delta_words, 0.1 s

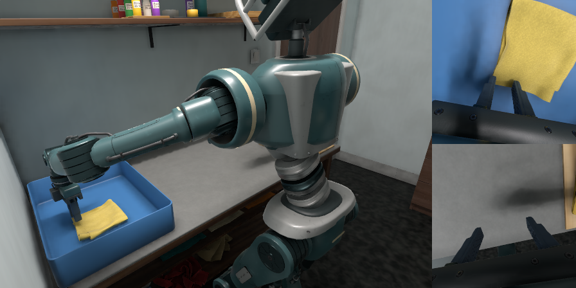R 158 408 1040, -4 100 6, 78 -1 62, 79. L -479 534 690, 3 100 -5, 70 -6 -71, 30. Base. Camera 570, -1 40 92, 100 4 0

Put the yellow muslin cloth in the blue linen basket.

L down 4 away 1 ccw 3
